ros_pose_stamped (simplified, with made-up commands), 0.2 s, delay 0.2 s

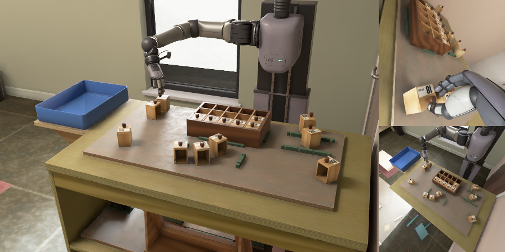R 319 -444 106, 0 0 -100, 76 65 0, 22, tips 13 22 105, 20 56 105, 6 56 105, -8 34 55. Base. Camera 1660 297 721, -81 -37 -46, -40 92 -3
pose: {position: {x: 0.3185, y: -0.4438, z: 0.1063}, orientation: {x: 0.421, y: 0.907, z: -0.001, w: 0.001}}
gripper: {position: 0.0216}
thumb: {thumb_x: 0.0130, thumb_y: 0.0218, thumb_z: 0.1050}
index: {index_x: 0.0200, index_y: 0.0559, index_z: 0.1055}
middle: {middle_x: 0.0057, middle_y: 0.0561, middle_z: 0.1053}
ring: {ring_x: -0.0082, ring_y: 0.0339, ring_z: 0.0553}
base: {forward: 0.0000, left: 0.0000, turn_left: 0.000}

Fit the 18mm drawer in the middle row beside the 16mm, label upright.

pose: {position: {x: 0.3175, y: -0.4440, z: 0.0899}, orientation: {x: 0.422, y: 0.907, z: -0.001, w: 0.001}}
gripper: {position: 0.0082}
thumb: {thumb_x: 0.0130, thumb_y: 0.0288, thumb_z: 0.1050}
index: {index_x: 0.0200, index_y: 0.0499, index_z: 0.1055}
middle: {middle_x: 0.0057, middle_y: 0.0511, middle_z: 0.1053}
ring: {ring_x: -0.0082, ring_y: 0.0339, ring_z: 0.0547}
base: {forward: 0.0001, left: -0.0002, turn_left: 0.000}
